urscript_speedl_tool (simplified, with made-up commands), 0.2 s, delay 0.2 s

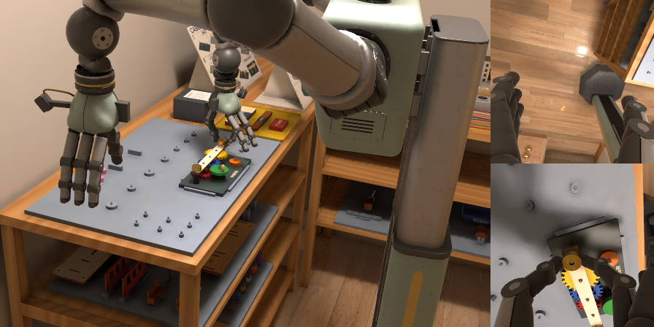R -20 725 1672, 0 100 0, 84 0 -54, 20, tips 0 -20 145, 23 93 137, 0 17 147, -23 93 136. L -209 480 931, 0 100 0, 21 0 98, 126, tips 0 76 145, 23 -74 147, 0 -74 147, -23 -74 147. Base. Camera 806, 3 43 90, 100 -6 0

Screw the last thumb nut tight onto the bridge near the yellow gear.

right: speedl(in_tool([-0.002, 0.000, -0.001, 0.00, 0.01, 2.17]), a=5)
right: rq_move(244)
right: set_thumb([0.000, 0.000, 0.000])
right: set_index([0.000, 0.000, 0.000])
right: set_middle([0.000, 0.000, 0.000])
right: set_ring([0.000, 0.000, 0.000])
left: speedl(in_tool([0.000, 0.000, 0.000, 0.00, 0.00, 0.00]), a=5)
left: rq_move(0)
left: set_thumb([0.000, 0.000, 0.000])
left: set_index([0.000, 0.000, 0.000])
left: set_middle([0.000, 0.000, 0.000])
left: set_ring([0.000, 0.000, 0.000])
set_base([0.000, 0.000, 0.00])
